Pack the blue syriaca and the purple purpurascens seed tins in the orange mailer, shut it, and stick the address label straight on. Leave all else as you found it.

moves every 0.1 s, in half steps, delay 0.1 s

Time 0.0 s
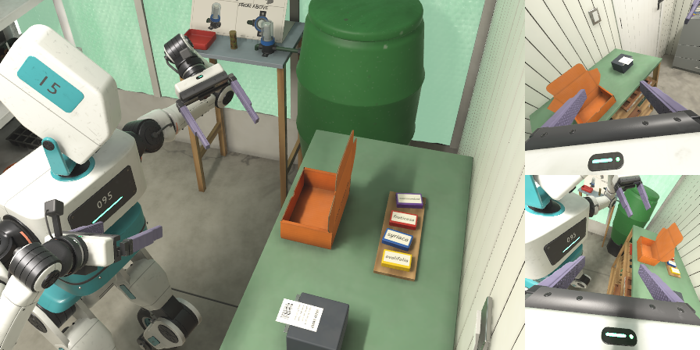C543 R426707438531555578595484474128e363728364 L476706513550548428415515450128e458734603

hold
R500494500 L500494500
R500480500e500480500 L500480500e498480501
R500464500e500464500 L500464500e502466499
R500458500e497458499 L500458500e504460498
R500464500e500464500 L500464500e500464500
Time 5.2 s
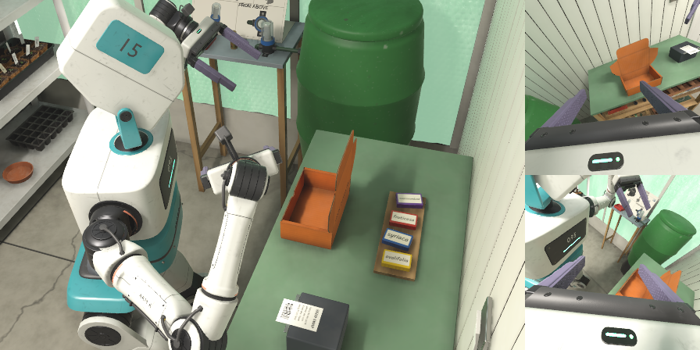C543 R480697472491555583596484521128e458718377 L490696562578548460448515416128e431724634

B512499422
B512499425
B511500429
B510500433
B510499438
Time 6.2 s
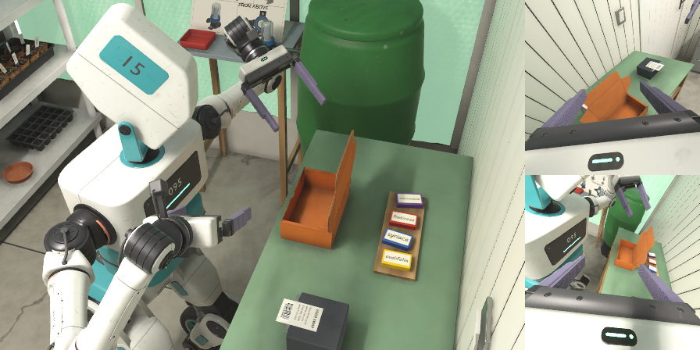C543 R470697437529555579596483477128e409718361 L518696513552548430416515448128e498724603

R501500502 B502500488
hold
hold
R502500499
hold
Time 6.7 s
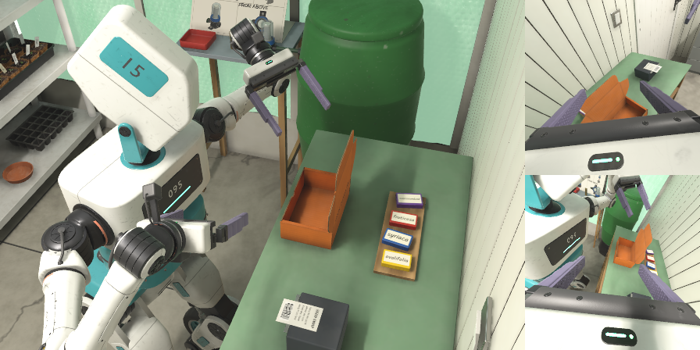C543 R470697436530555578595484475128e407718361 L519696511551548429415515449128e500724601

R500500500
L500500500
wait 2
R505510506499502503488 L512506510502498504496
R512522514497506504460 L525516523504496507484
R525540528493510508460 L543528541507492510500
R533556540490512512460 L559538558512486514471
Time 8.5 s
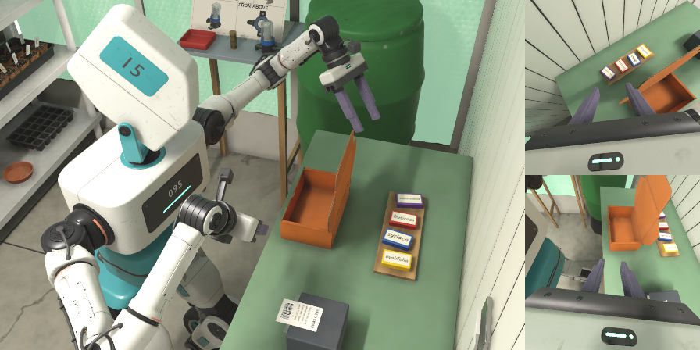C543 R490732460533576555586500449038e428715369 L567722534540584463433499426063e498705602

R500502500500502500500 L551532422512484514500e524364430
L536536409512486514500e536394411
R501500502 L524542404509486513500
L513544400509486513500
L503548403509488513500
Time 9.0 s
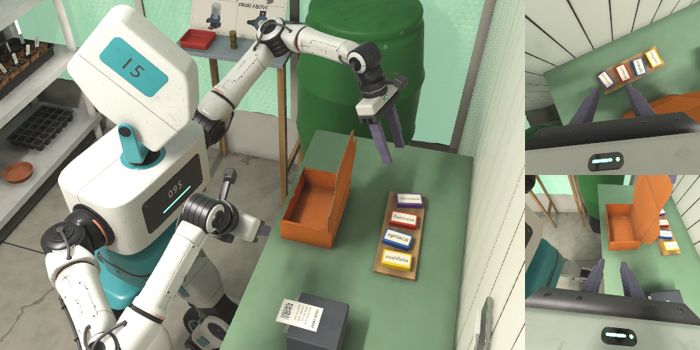C543 R490733461533577555585500448038e428715369 L578733512530593479444499417063e507677577

L497552403506488513500
L495554409506488513500e541498406
L493550414508490512500e542514413
L494544429506492508500e535522430
L494532447504494507500e525522450
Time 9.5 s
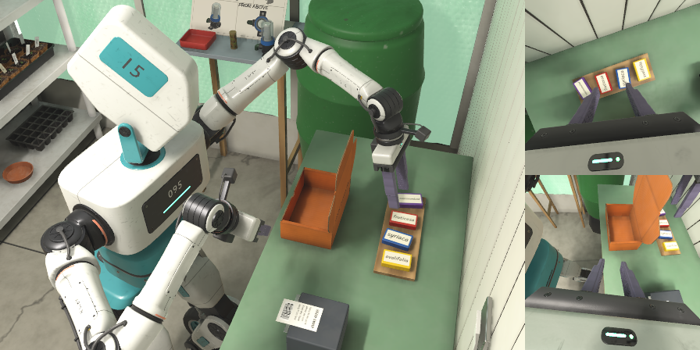C543 R490733461533577555585500448038e428715369 L577747488520598490454500411063e518677552

L496518469e515514471
L497508486501498502500e505506488
L500504496e502502495
hold
hold
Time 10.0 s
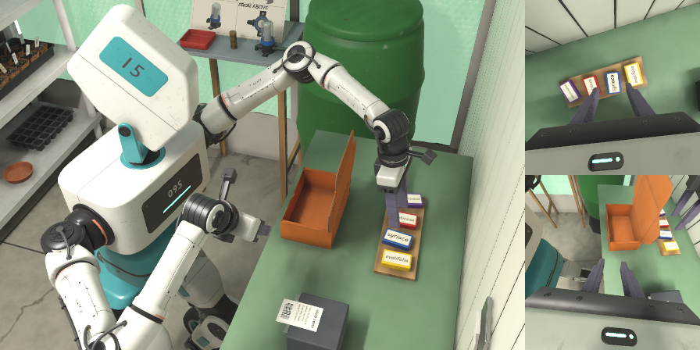C543 R490733461533577555586500448038e428715369 L576751482517598492457500410063e520679547

hold
L502512499499500498492
L503530496
L505550496
L506562495501502502500
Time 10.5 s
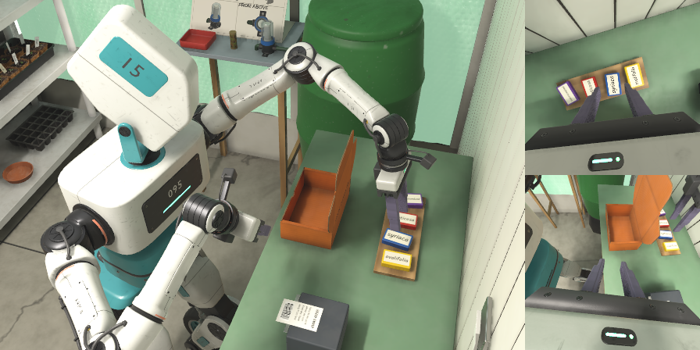C543 R490733461533576555586500448038e428715369 L577757481518598492457500410055e521680547

L506562495
L505554497
L504542498
L502532499
L502518499
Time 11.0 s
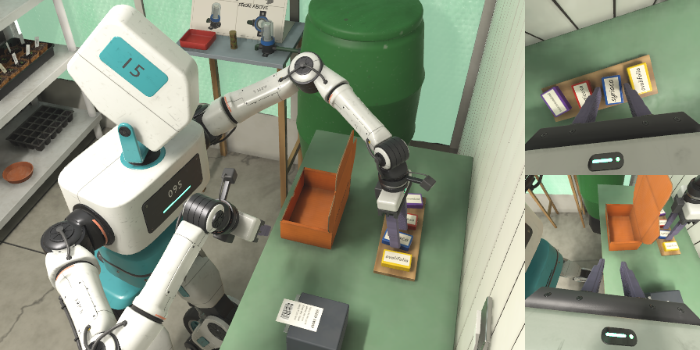C543 R490733461533577555586500448038e428715369 L578770480517598492456500410055e524685545

L500506500499500498479
L502502499
hold
hold
hold
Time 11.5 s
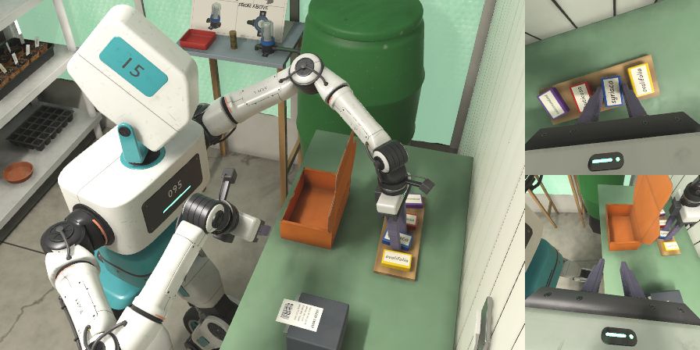C543 R490733461533576555586500448038e428715369 L578771480518598492456500410045e524685545

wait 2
L498488501
L496470502e497496508
L498446505500502500500
L500434518501506502500
L506438548501516502500
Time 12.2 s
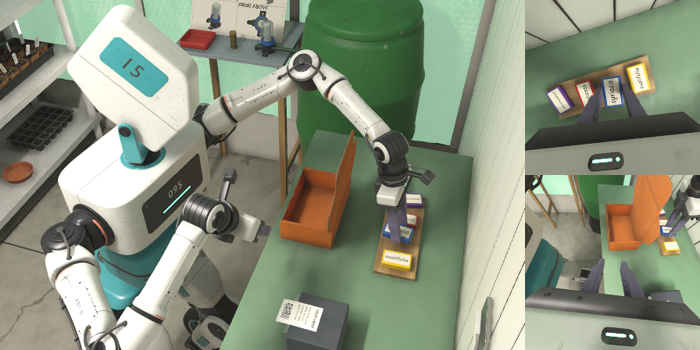C543 R490733461533576555586500448038e428715369 L578761482517598491454500411045e522682548

L515454582500526500500
L519472598500530500500
R500500500 L517482603500528500500
L513486603501526502500e484526577
L508490603501526502500
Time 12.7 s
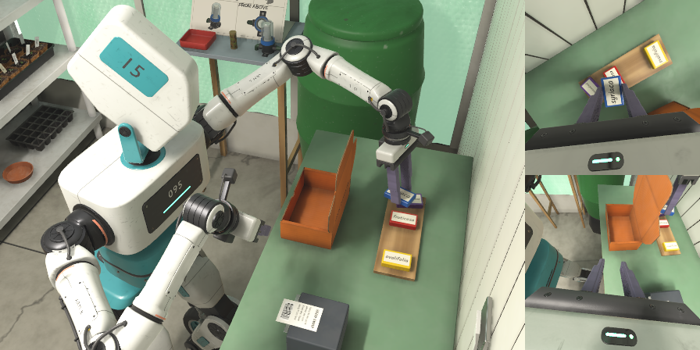C543 R490733461533576555586500448038e428715369 L582753508514598486433499426045e518686569

L500494605502526499500
L488496604502528499500
L476496601503528501500
L464498600501528502500
L453496594501528502500
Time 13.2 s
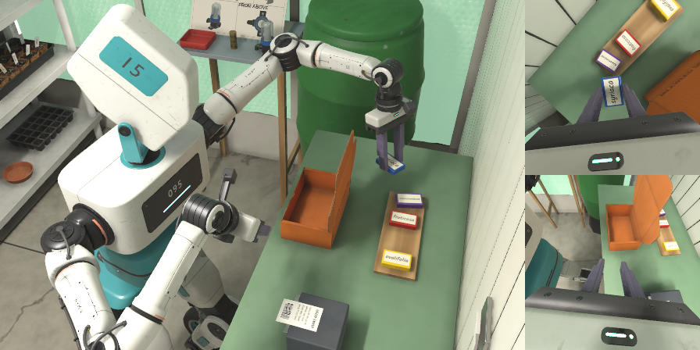C543 R490733461533576555586500448038e428715369 L578751536511598483415500447045e509696589

L440496587503528501500
L423494571503530501500
L411492550501532502500
L401486522502532504500
L396482493504530503500
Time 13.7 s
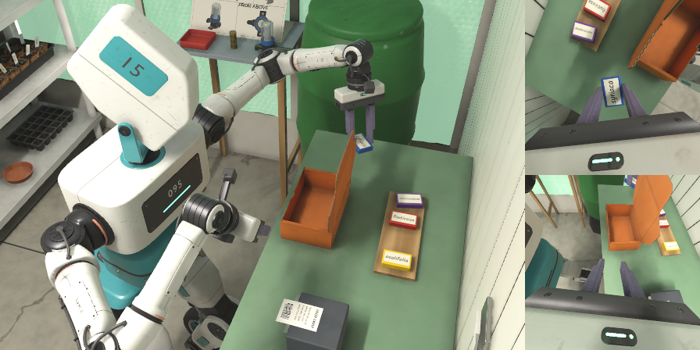C543 R490733461533576555586500448038e428715369 L556749552506598480404501473045e498719603

L403478465504530503500
L411478446502528504500
L423478429501526502500
L431480418499526503500
L440484409499526503500
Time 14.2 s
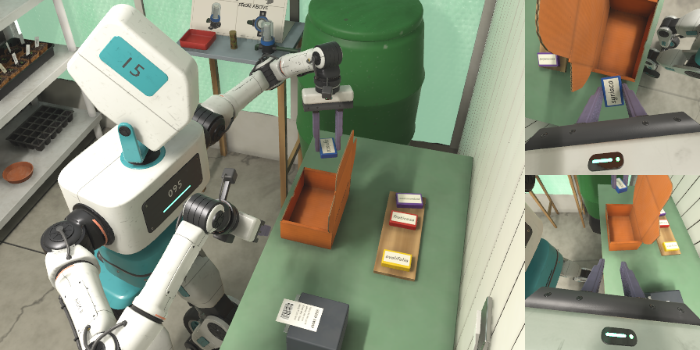C543 R490733461533577555586500448038e428715369 L533744537501598482400501500045e498717603

L449492405498526501500e516420479
L456504401498524501500e521424470
L464518400496524502500
L477530402496522502500
L485538410498520501500
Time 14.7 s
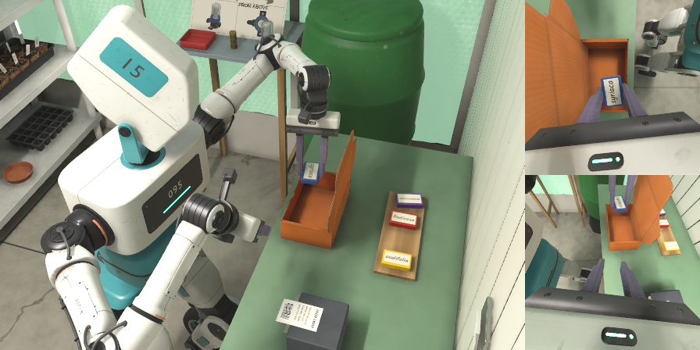C543 R490733461533577555586500448038e428715369 L523746511496598482403500523045e504695593

L489538427498516501500
L493530445498510501500
L497518466498506501500
L498508483
L499504494
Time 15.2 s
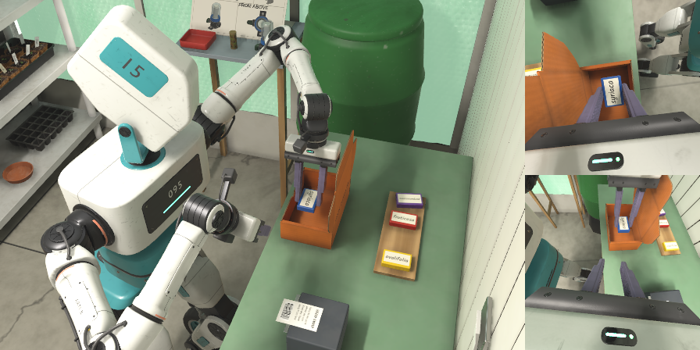C543 R490733461533577555586500448038e428715369 L521753498494598483405500533045e509686584

hold
hold
hold
L500510500
L500524500
L502544499
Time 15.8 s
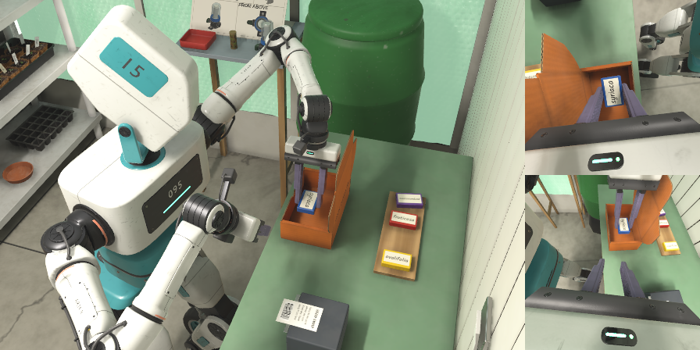C543 R490733461533576555586500448038e428715369 L521755498494598482405500532045e509687583

L502558499e513524503
L500562500
L500556500497500499500
L500540500
L500526500
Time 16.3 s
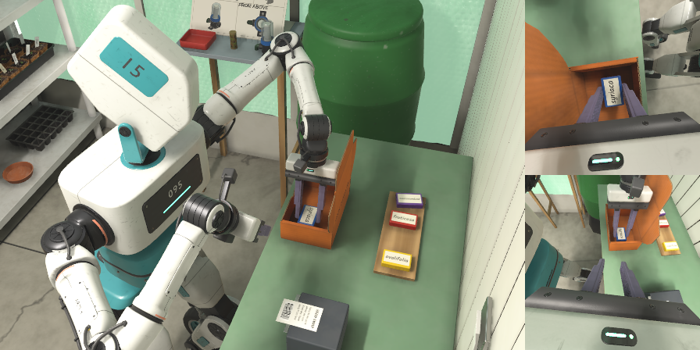C543 R490733461533577555586500448038e428715369 L521770498494598482405500533045e512692584

L500516500
L500508500500500500514
L500504500
hold
L500502500
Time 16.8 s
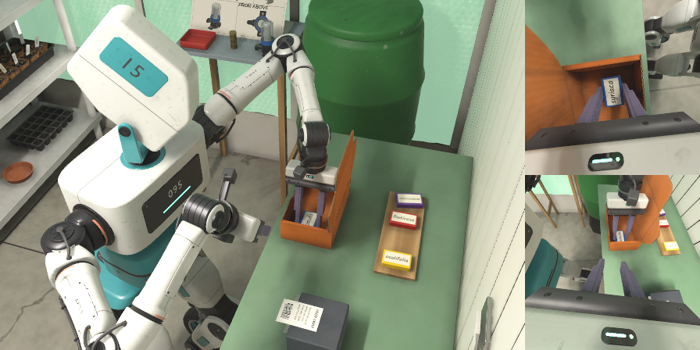C543 R490733461533577555586500448038e428715369 L521773498494598481405500532045e512693583

hold
hold
hold
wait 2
L500484500
L500466500
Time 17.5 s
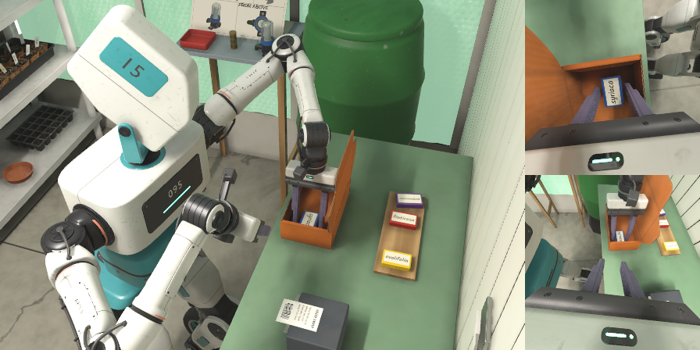C543 R490733461533577555586500448038e428715369 L521772498494598481405500532059e512692583

L501440502
L501422506500498500500
L503426523500488500500
L506444544501478502500
L512464565501470502500
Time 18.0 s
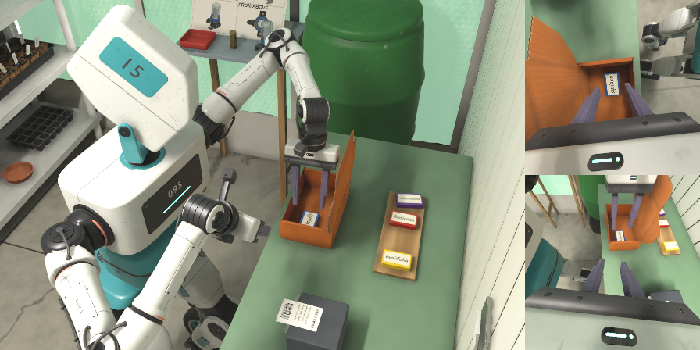C543 R490733461533576555586500448038e428715369 L522754503496598481403500524059e507691589

L518478582503464501503
L524488591503462501500
L531496594502462499500
L542500595502462499500
L552502593503462501500
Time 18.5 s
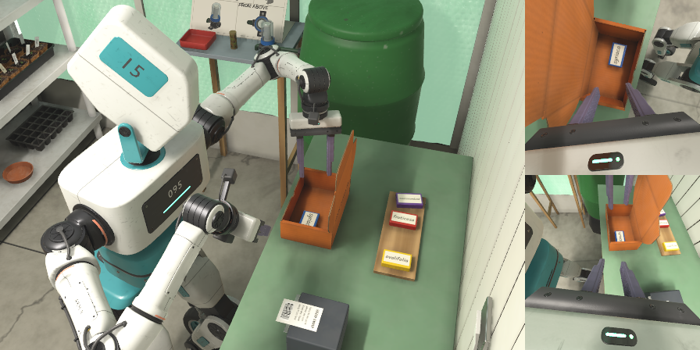C543 R490733461533576555586500448038e428715369 L530750527503598480401500489062e499716603

L563504587503460501500
L571504581503460501500e489530505
L577504571504462500500
L582504562504462500500
L585504550504462498500
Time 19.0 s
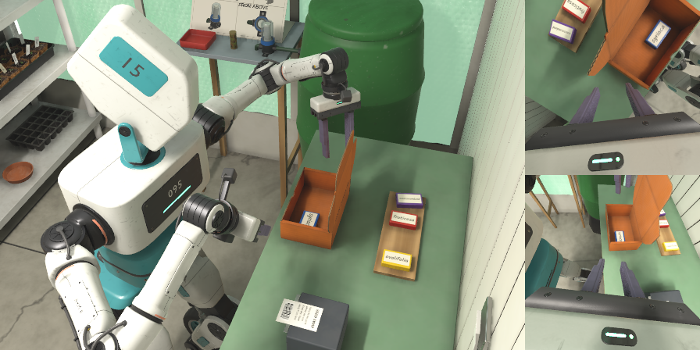C543 R490733461533576555586500448038e428715369 L549751548508598482411499454062e497724604

L586504538504460498500
L584502521502460499500
L580500503501462497500
L572500483503462496500
L565498464501460497500
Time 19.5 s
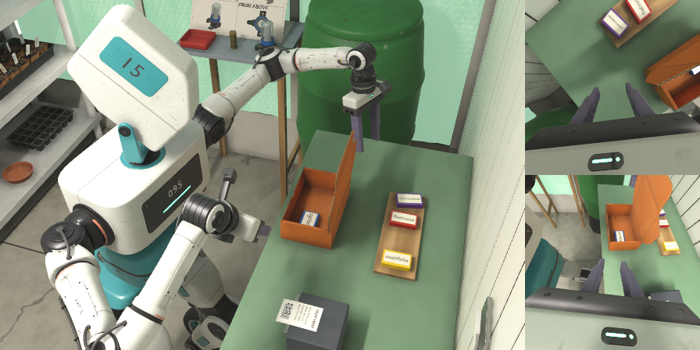C543 R490733461533577555585500448038e428715369 L570751551513598487433499426062e502708600

L557498448501460497500e534432452
L550500433501462497500
L544500423501462497500
L540498418499462498500
L537498413499462498500
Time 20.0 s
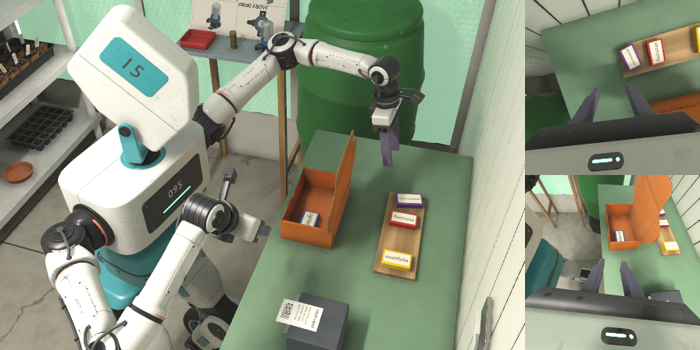C543 R490733461533577555585500448038e428715369 L583751533517598494465500406062e512690583

L534500414499464498500
L528500426499470498500
L521500443499476498500
L512500465499486498500e513496467
L505500482499494498500e507502488
